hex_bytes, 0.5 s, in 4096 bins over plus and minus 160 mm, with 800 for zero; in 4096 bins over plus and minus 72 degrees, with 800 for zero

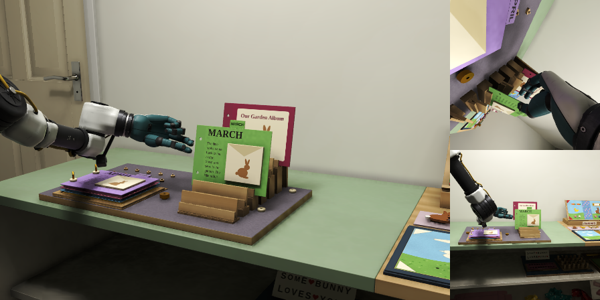R -102 260 1166, 84 17 -52, 48 21 85, 14, tips 15 32 125, 24 62 125, 6 61 125, -10 40 66, -22 39 60. Base. Camera 400, 0 23 97, 100 1 0

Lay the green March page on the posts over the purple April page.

7F57FB84F800800800D99800800800800800800800800800800800800800800800800800800
